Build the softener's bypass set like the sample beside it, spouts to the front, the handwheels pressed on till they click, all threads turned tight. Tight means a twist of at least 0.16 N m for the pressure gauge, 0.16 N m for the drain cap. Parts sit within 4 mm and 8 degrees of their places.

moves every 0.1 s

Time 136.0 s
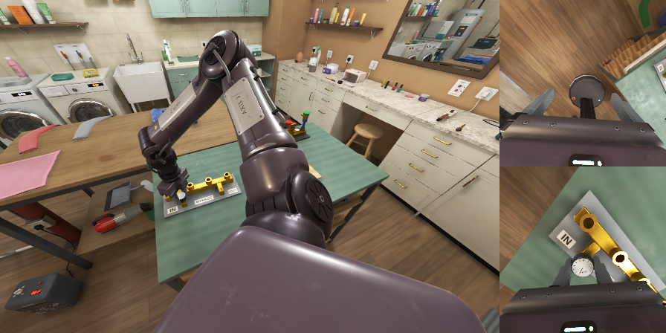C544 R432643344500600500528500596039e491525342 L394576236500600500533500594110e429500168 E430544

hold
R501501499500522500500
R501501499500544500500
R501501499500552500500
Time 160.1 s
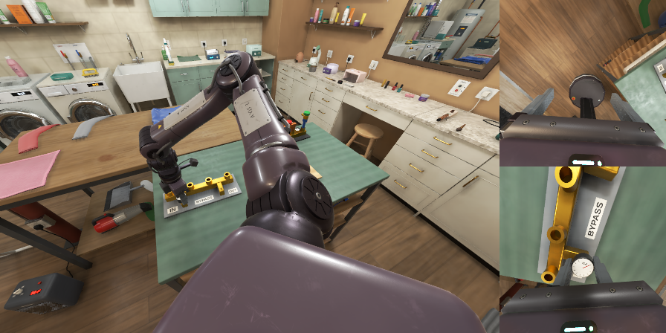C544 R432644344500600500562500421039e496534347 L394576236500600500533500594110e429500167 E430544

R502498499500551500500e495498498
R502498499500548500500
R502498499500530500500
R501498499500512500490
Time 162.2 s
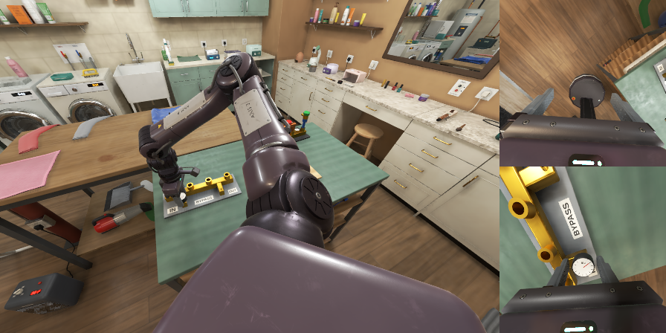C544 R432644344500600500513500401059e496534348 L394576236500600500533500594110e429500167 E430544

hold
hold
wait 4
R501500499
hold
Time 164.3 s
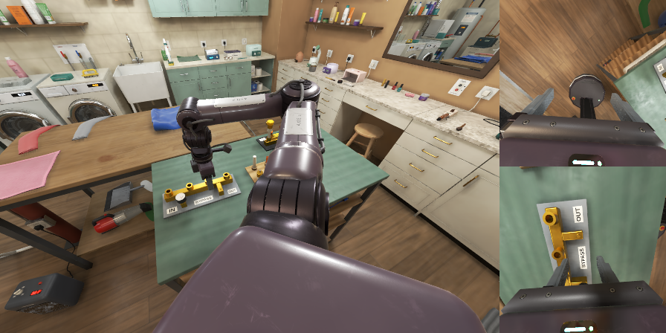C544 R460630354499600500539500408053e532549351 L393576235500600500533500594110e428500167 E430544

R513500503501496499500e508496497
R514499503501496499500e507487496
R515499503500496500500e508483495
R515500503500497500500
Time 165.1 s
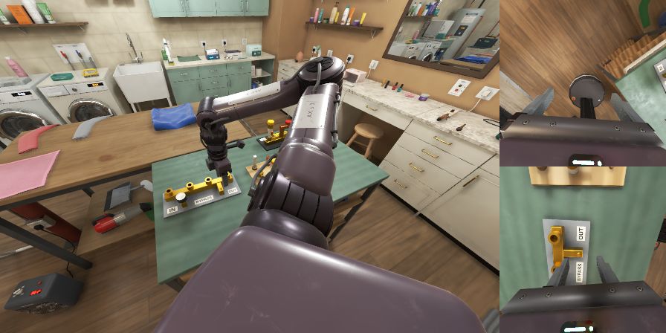C544 R475631359500600500553500415053e542532344 L394576235500600500533500594110e429500167 E430544

R553501516500485500500
R554502516500484500500
R553503517501484500500
R552503517501484500500
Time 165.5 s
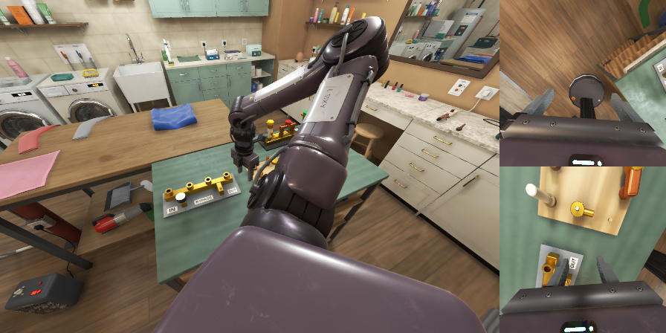C544 R495632366500600500570500428053e549519334 L393576236500600500533500594110e428500168 E430544

R552502517500484500500
R552502516500484500500
R552503516500484500500
R552503516500484500500
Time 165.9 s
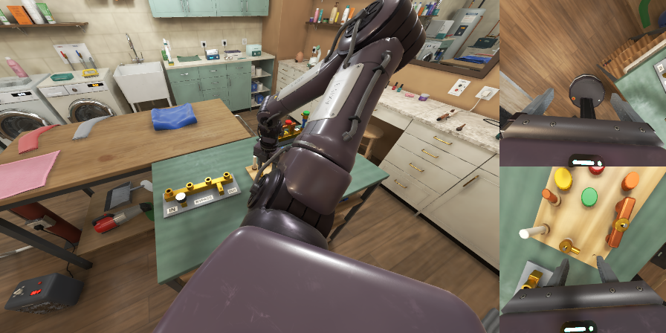C544 R521634375500600500587500450053e552513327 L393576236500600500533500594110e428500168 E430544

R552502517500484500500
R552503517501483500500
R552504517501483500500
R551506516500484500500
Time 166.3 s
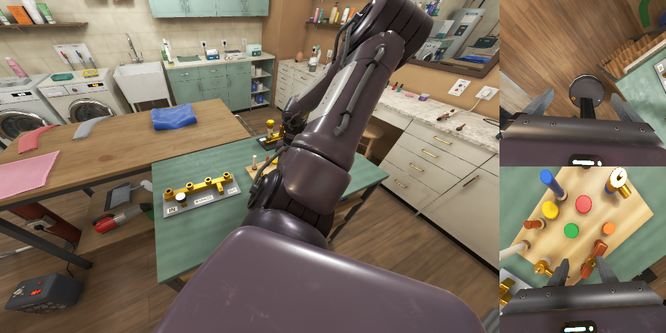C544 R544636383500600500596500474053e551512327 L393576236500600500533500594110e428500167 E430544

R548510515500484500500
R540515512501486500500
R524519507501492499500
R509519502
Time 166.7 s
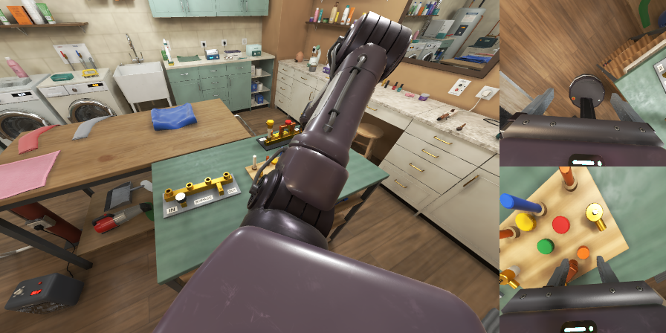C544 R560641389500600500600500492053e551519332 L393576235500600500533500594110e428500167 E430544

R501511499
hold
hold
hold
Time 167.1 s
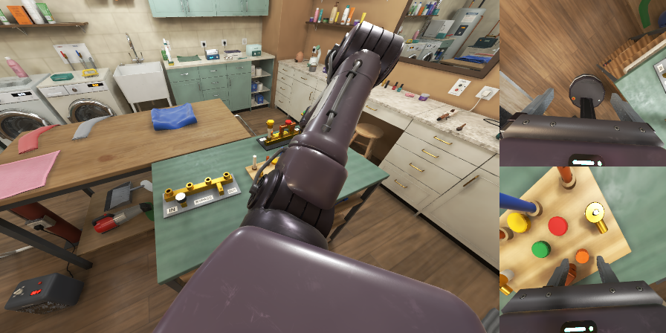C544 R561646389500600500600500493053e551520333 L393576235500600500533500594110e428500167 E430544

R500508499
R500516500
R500517500
R501513499
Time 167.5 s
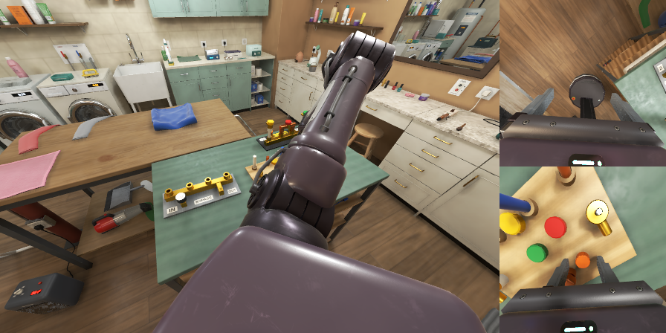C544 R561651389500600500600500493053e551524336 L393576235500600500533500594110e428500167 E430544

R500507499
hold
hold
R501499499500500500460
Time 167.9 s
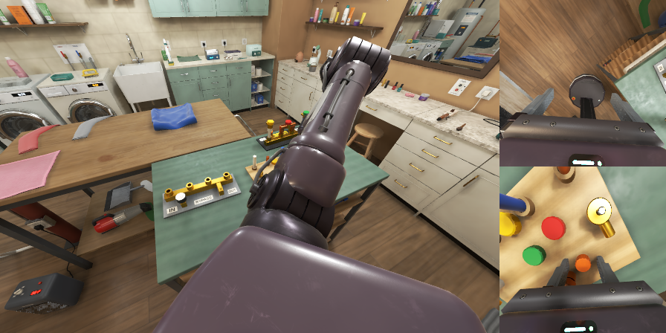C544 R560653389500600500600500493053e551526336 L393576235500600500533500594110e428500167 E430544

R501499499500500500460
R501499499500500500460
hold
R500499498500500501460
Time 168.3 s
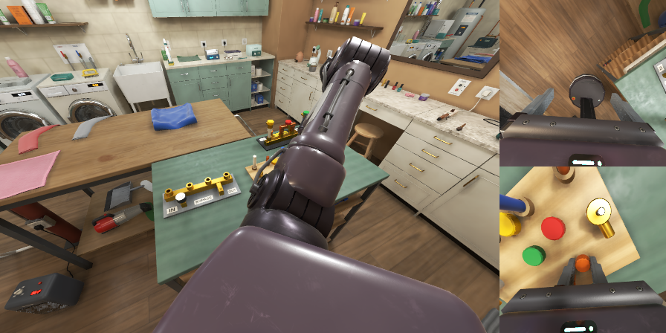C544 R561653389500600500600500493028e551526336 L393576235500600500533500594110e428500167 E430544

R500499498500500501472
hold
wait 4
R501490499
R501480499
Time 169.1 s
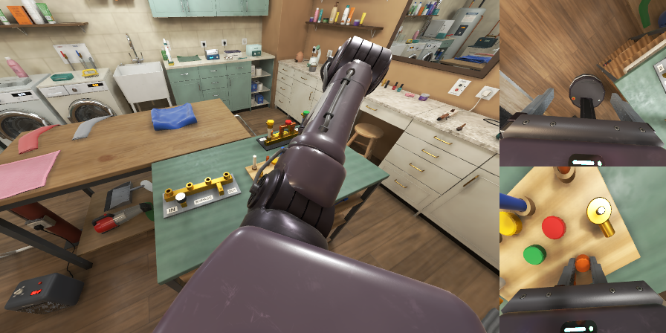C544 R560653389500600500600500493027e551525336 L393576235500600500533500594110e428500167 E430544

R500471499
R497468497500498500500
R487471494500492500500
R474477490500485500500
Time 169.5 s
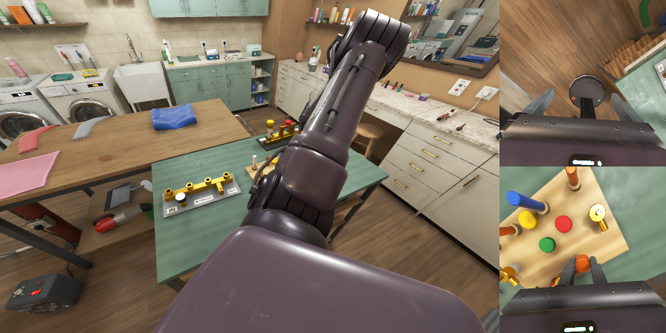C544 R558639388500600500600500498027e550516331 L393576235500600500533500594110e428500167 E430544

R465484488500482500500
R461491487500481500500
R460495486500481500500
R460497485500481500500
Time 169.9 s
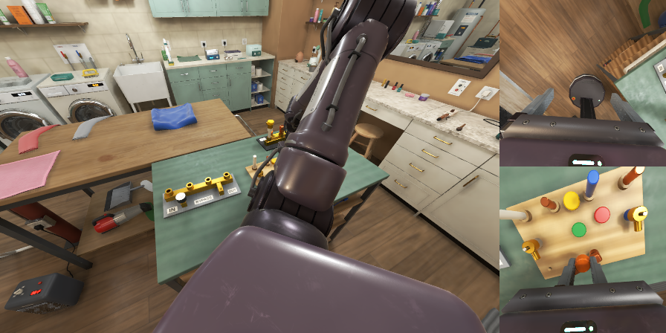C544 R543635384500600500597500523027e544508328 L393576235500600500533500594110e428500168 E430544

R460499485500481501500
R461499486500482501500
R460499486500482500500
R460499486500481500500
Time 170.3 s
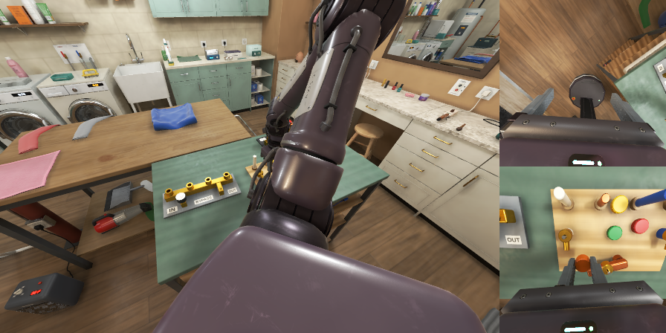C544 R525634378500600500587500550027e539506328 L393576235500600500533500594110e428500167 E430544

R460499486500481501500
R460499485500482501500
R460499485500482500500
R460499486500481500500
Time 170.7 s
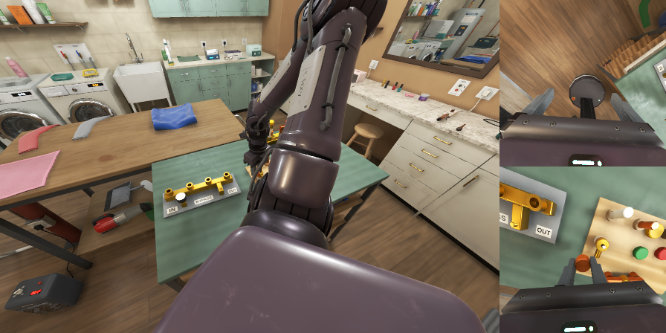C544 R507634372500600500569500573027e533505330 L393576236500600500533500594110e429500167 E430544

R461500486499481500500
R460500486500482501500
R460500486500482501500e488509512
R461501486500481500500e490514515
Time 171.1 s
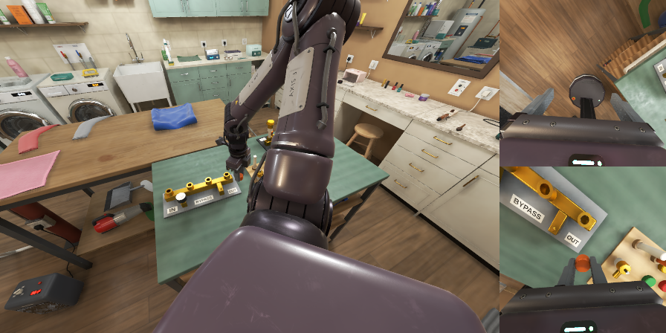C544 R489635366500600500545500589027e527507334 L393576236500600500533500594110e429500167 E430544

R461503486500481500500
R463505487500482501500
R471509489500482501500
R481511492500483500500
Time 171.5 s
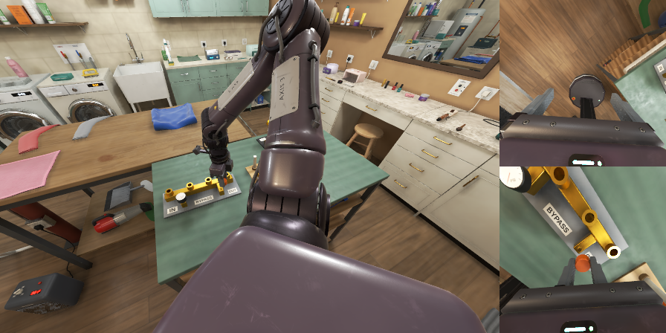C544 R471638360500600500514500599027e519512339 L394576236500600500533500594110e429500167 E430544

R491507496500489500500
hold
hold
hold
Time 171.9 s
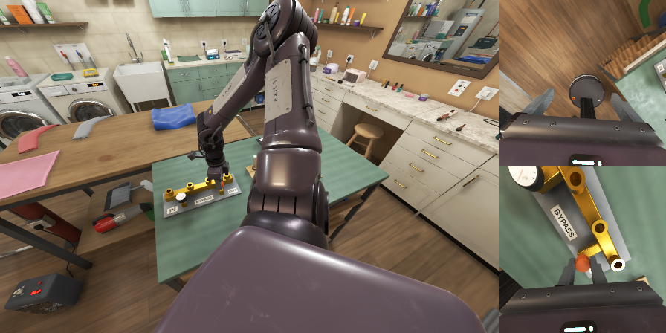C544 R469640359500600499504501600027e517513340 L394576235500600500533500594110e429500167 E430544

R501505499
R501511500
R501511501
R501508500
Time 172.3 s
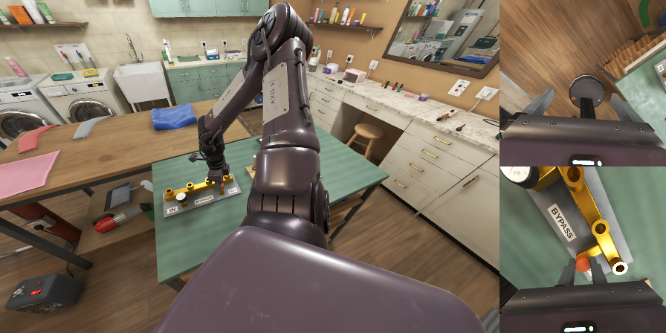C544 R469643360500600499504501600027e515516342 L394576236500600500533500594110e429500167 E430544

R501504498
hold
hold
hold
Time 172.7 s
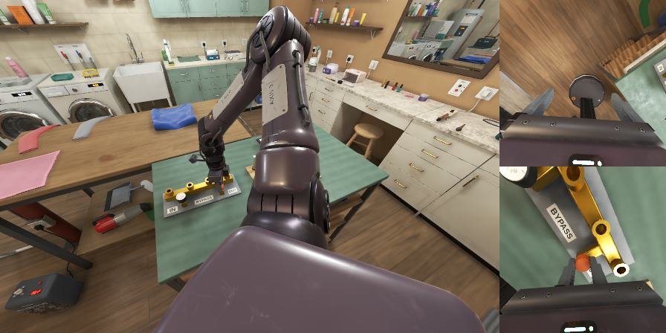C544 R469645360500600499504501600027e515517342 L394576236500600500533500594110e429500168 E430544

R501501499501523500500
R501501499501546500500
R501501499500553500500e513515508
R501501499500554500500
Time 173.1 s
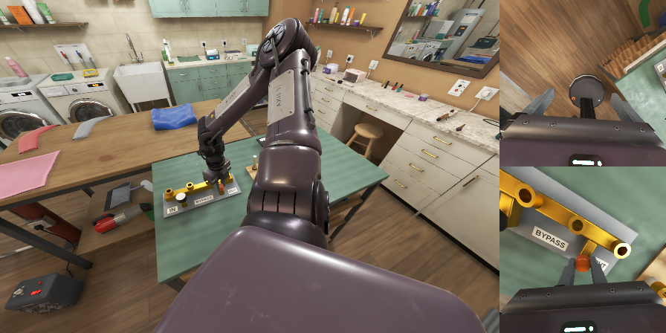C544 R468645360500600500563500578027e520521345 L394576236500600500533500594110e429500168 E430544

R501501499501554500500
R501501499500554500500
R501501499500554500500
R501501499500554500500e509517506
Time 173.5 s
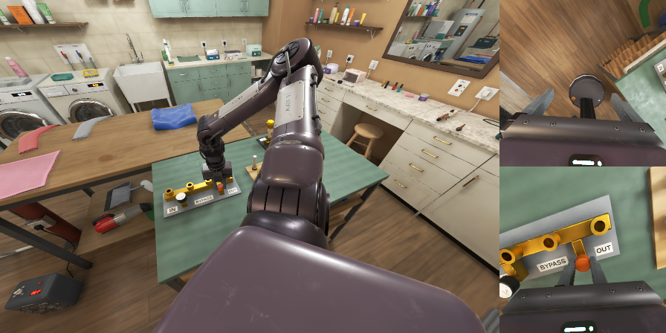C544 R468645360500600500600500507027e526528347 L394576236500600500533500594110e429500168 E430544

R501501499500554500500
R501501499500554500500
R501501499500554500500
R502501499500554500500
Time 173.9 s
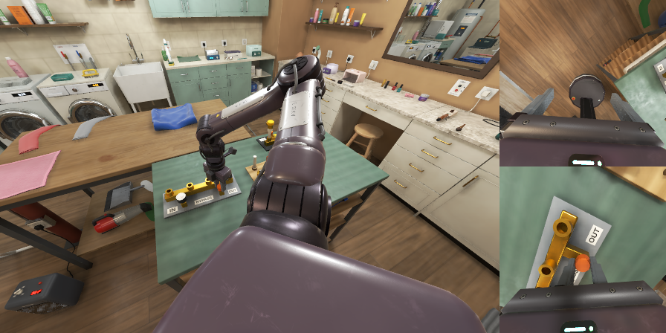C544 R468645360500600500573500432027e531535349 L394577236500600500533500594110e429500168 E430544

R502501499500555500500e505516503
R502501499500555500500
R501501499500554500500
R501501499500554500500
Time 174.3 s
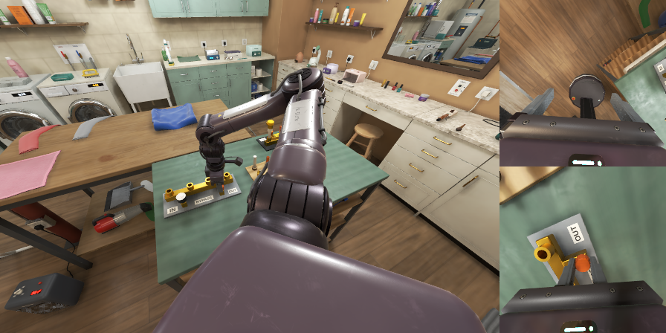C544 R468645360500600500500500400027e534541350 L394577236500600500533500594110e429500168 E430544

R502501499500554500500
R502501499499554500500
R502500499500554500500
R501500499500550500515
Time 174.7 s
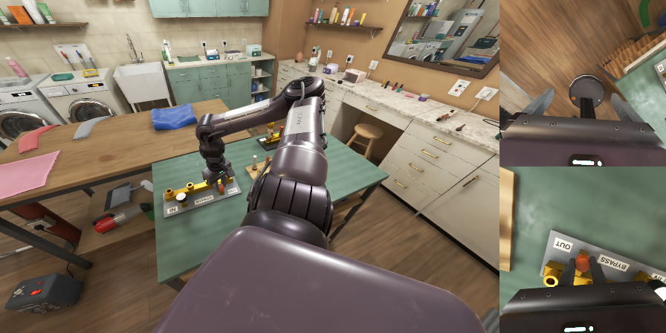C544 R469645360500600500427500431027e536546350 L394577236500600500533500594110e429500168 E430544

R501500499499531500500
R501500499500511500500
hold
R501499498
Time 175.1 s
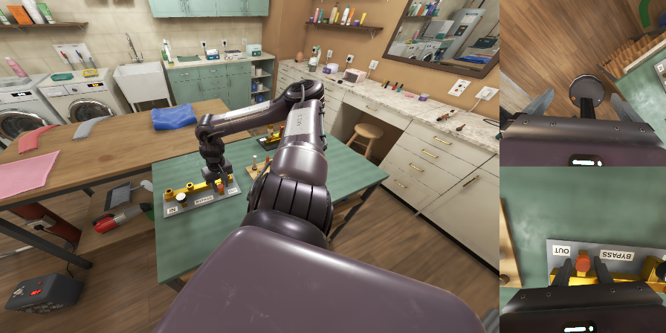C544 R468645360500600500416500446042e536547350 L394576236500600500533500594110e429500167 E430544

hold
hold
hold
hold
R501499499500478500500e499496500
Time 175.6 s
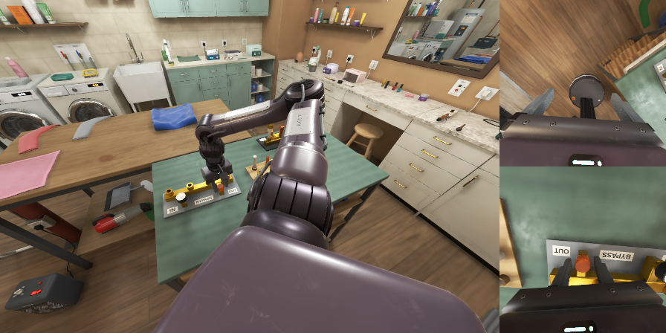C544 R468645360500600500416500446042e536547350 L394576235500600500533500594110e429500167 E430544

R501499499500455500500
R502499498500447500500
R502499498500447501500
R503499499500447500500
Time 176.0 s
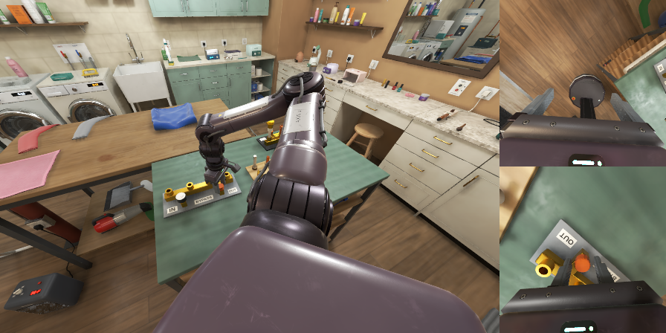C544 R469645360500600500475500403042e535542350 L394576235500600500533500594110e429500167 E430544

R501499499500446500500
R501499499500446500500
R501498499500447500500e492486499
R501498498500447500500
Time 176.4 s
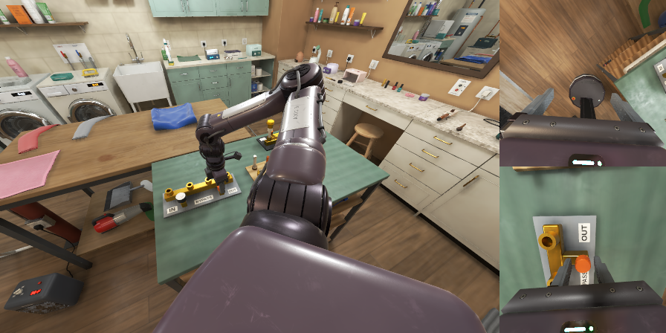C544 R468645360500600500554500416042e532538349 L394576235500600500533500594110e429500167 E430544

R501499498500446501500
R502499499500446501500
R502499499501447500500
R501499499501447500500e486484497
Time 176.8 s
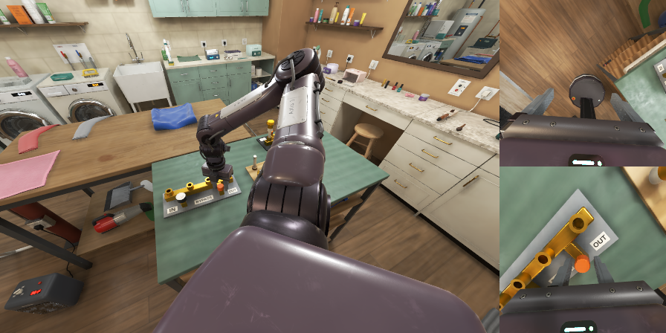C544 R469645360500600500598500483042e528532348 L394576235500600500533500594110e429500167 E430544

R501498499500447500500
R501499499500447500500
R501499499500447501500
R501499499500446501500e484484494
